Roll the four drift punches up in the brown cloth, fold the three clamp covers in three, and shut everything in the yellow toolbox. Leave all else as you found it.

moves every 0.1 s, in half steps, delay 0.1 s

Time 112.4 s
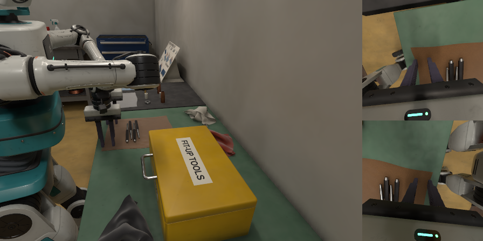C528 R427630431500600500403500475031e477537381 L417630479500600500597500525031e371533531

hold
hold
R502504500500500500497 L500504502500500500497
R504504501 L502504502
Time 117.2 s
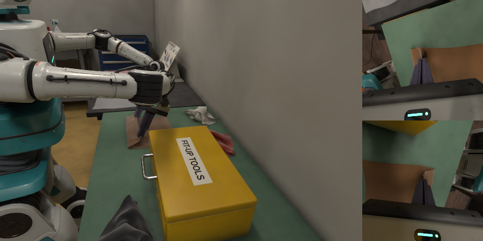C528 R459623439460591490412458477002e480544373 L446623487460591489588542523002e405535513

R504504501
hold
hold
R502502500500500498510 L502500500500500498510
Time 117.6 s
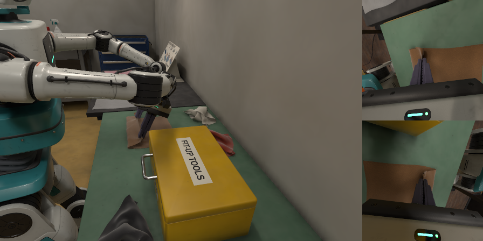C528 R460623440459591490412458477002e479545374 L447624487459591489588542523002e406536512

R504502501501500494512 L504502501501500494512
R506502501502500488500e505484497 L506502503504500488500
R508502503505500483500 L510502504505500483514
R512504504506500475500 L516506504506500475500
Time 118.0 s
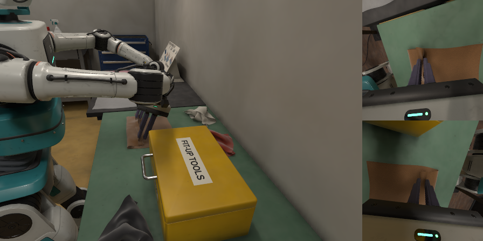C528 R461624440465593491410464476014e480544374 L448624487465593491590536524016e405535514

R517510505509500469500 L519510505509500469500e466476525
R521516505509500469500e503480494 L521516505509500469500e471484520
R527518506507500471500e500482500 L525518506507500471500
R531514509506500477500e499486506 L531514507504500476500
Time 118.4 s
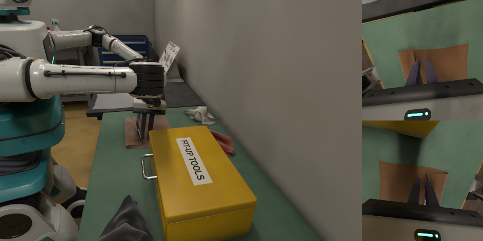C528 R465626441488599497404487475014e481539371 L453626488487599497596513525016e398532519

R529510509505500483504 L531510507505500483503
R525500506504500488500 L525500506504500488500
R513492506503500494525 L516492502501500494523
R497476506 L501476496
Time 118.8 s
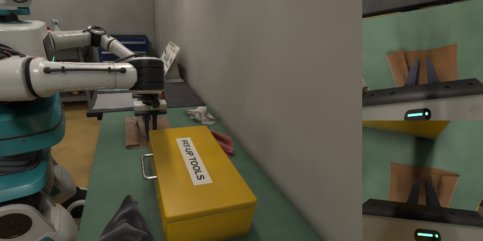C528 R471628443499600500403499475028e481537372 L458628490499600500597501525029e396532520

R479460505500500500518 L488460488500500500517
R465460503 L475460480
R457472501500500500513 L467472477500500500513
R453480501 L459482475
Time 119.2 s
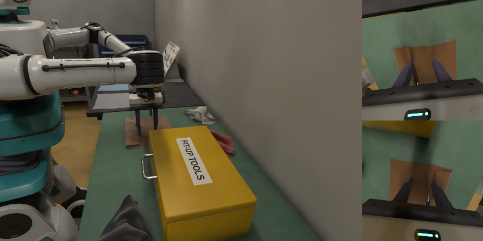C528 R466620443500600500403500475066e481533372 L455620486500600500597500525066e394529522

R451486501498500500506e494484513 L457486475500500500506e480482509
R456492499 L461490478
R466496499 L470496483
R482498499 L483500491
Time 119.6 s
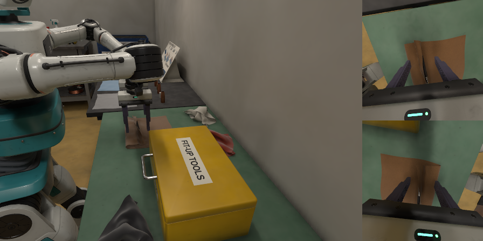C528 R456618444501600500403501475076e480531375 L446618481501600500597499525075e390525524

hold
hold
hold
R496502499500500500460 L498500498500500500460
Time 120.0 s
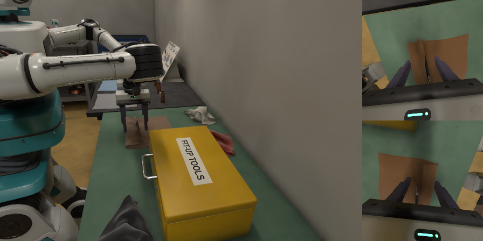C528 R455617443500600500403500475076e480530376 L445618481500600500597500525075e389525524

R492502497500500500460 L496502497500500500460
R486504496500500500460 L492504497500500500460
R484506496 L491506495
R483508495500500500460 L489506494
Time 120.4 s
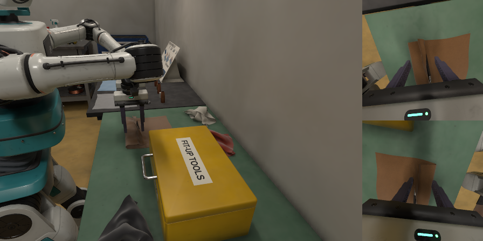C528 R452618443500600500403500475049e480531376 L444618480500600500597500525066e388525524

R483508495500500500462 L489508494500500500460
R483508495 L489510494500500500465
R483508495 L488510496
R484510496 L490510496
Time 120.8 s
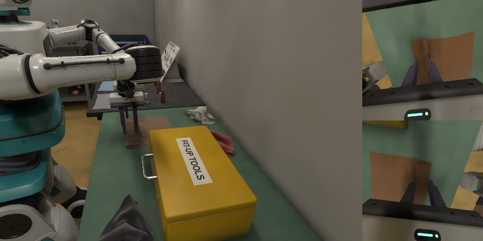C528 R448620442501600500403500475024e479532377 L441620479500600500597500525017e388526525

R486510498 L490510496
R486510498 L490510496
R486512496 L492510499
R488512496 L492512499
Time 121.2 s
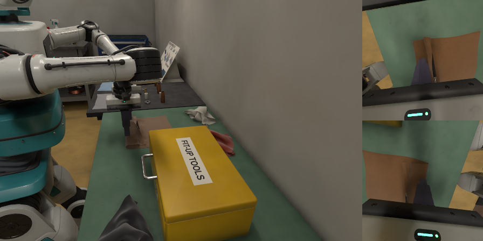C528 R445622441501600500403500475000e479533378 L439622478500600500597500525000e387527525

R490512498 L492512497
R494512499 L496512499
R498510500 L498510500
R500508500 L500508500
